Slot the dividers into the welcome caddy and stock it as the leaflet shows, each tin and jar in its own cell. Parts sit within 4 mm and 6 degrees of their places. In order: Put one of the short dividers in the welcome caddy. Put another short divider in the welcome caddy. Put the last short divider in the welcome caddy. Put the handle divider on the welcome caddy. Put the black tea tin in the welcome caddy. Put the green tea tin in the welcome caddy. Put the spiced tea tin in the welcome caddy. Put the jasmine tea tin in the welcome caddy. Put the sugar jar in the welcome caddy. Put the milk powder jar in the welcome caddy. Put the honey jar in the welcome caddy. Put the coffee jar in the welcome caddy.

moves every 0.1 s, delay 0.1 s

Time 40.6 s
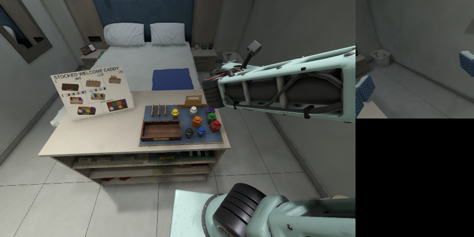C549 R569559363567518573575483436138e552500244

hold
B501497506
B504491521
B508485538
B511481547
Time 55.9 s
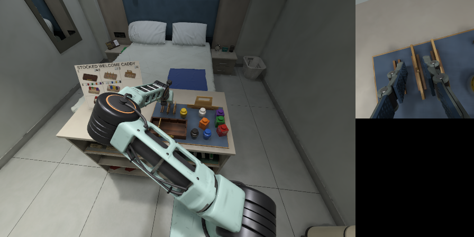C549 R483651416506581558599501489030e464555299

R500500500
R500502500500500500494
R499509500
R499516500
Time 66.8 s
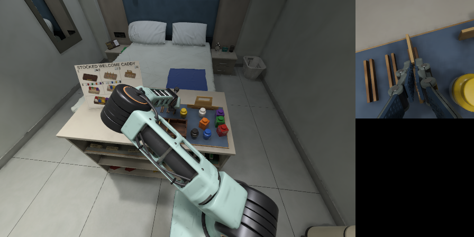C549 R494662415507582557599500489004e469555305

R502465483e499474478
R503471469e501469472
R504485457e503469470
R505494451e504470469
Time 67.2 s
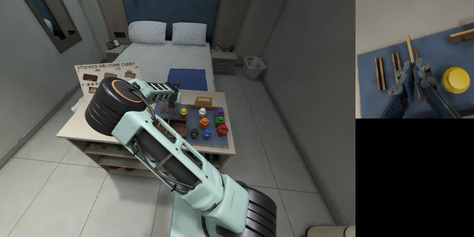C549 R494649407506582557599500489004e469544297

R505498450499500500500e504475470
R505500450e501482468
R505500450e496488465
R505501456e494493467
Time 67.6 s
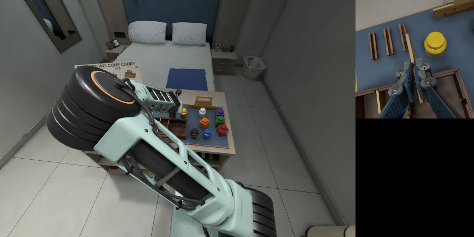C549 R496646386505582557599501489004e470532282

R505503463
R503508477
R501511490
R500508497
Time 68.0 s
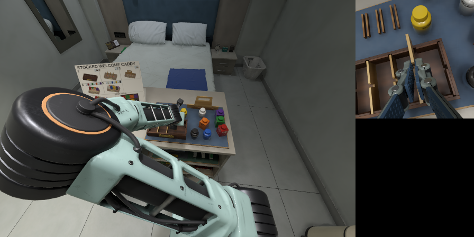C549 R497647370506582557599501489004e467532270

R501503499500499500500
hold
hold
hold
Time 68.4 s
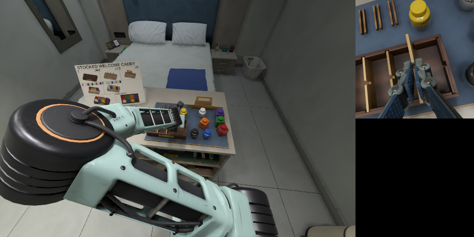C549 R497650370505582557599501490004e464535270

R500502500
R500504500
R500505500
R500505500
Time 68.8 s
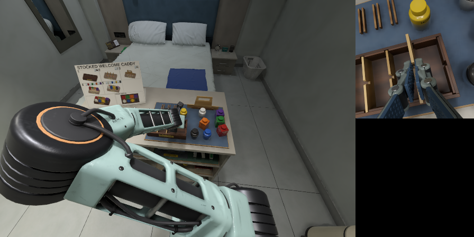C549 R498651369505582557599501490004e464536270

R500506500
R500506500
R500505500
R500505500
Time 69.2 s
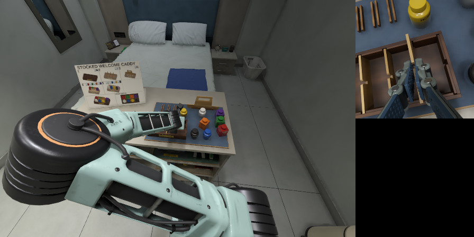C549 R497653369505582557599501490004e462539270

R500506500
R500506500
R500505500
R500505500
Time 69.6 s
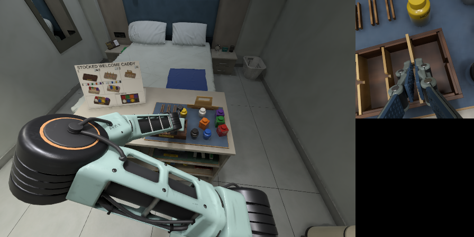C549 R497656369505582557599501490004e460542271

R500505500
R500505500
R500506500
R500506500
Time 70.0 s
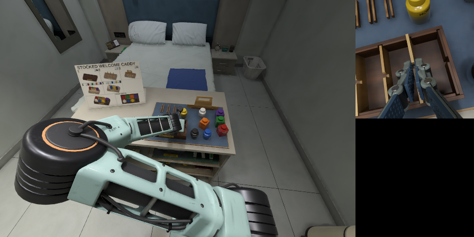C549 R497658370505582557599501490004e458545271

R500505500
R500505500
R500505500
R500505500
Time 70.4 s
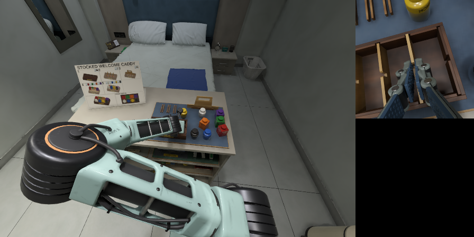C549 R497660370505582557599501490004e457548272

hold
hold
R500502500500500500514
hold
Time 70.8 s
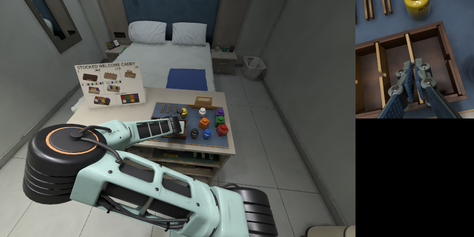C549 R497661370505582557599501490004e456549272

R500501500
hold
hold
hold
R500490500
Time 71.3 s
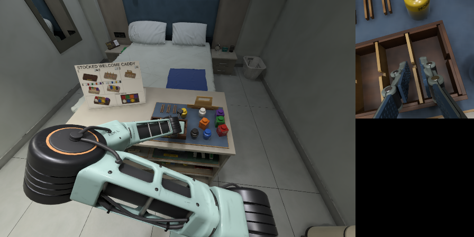C549 R497661369505582557599501490020e456550272

R501480501500499500510
R506474506500495500500
R511474512499490499500
R515480516499486499500
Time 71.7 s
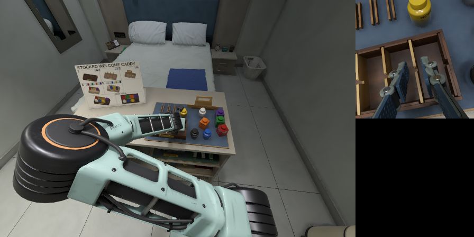C549 R498654371503582557600501493029e460542272

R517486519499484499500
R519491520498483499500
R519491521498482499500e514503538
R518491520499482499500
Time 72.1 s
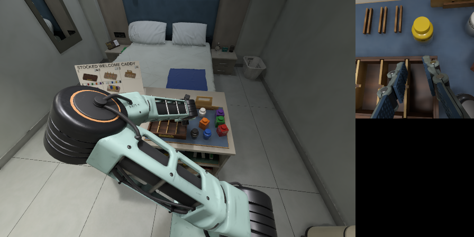C549 R506647378492583555599499517030e466539284

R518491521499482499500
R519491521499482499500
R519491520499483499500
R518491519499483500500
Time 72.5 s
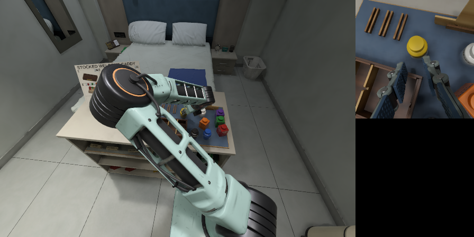C549 R514643387479585549590498543030e474540300

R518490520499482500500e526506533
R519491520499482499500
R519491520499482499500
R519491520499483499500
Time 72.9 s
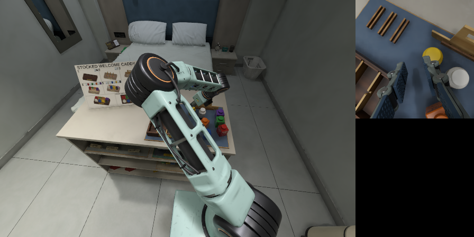C549 R522639396467586540575498566030e486542314

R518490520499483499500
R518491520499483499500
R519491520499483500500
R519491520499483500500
